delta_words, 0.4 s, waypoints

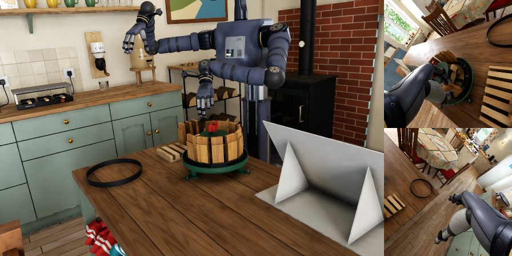R -272 66 1549, 0 100 0, -64 0 -77, 96, tips 15 -12 123, 21 106 124, 4 106 125, -13 107 122, -28 104 102. L 24 351 1306, 2 100 -3, 17 3 99, 21, tips 15 -29 125, 24 -64 125, 6 -65 126, -10 -40 66, -21 -39 60. Base. Camera 560, -2 30 95, 100 7 0

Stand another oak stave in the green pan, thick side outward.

R right 0t500500500 L left 43 up 7 away 45 tipaway 1 cw 18 open 1t499501500i500500500m500500500r500500500l500500500 B500500500
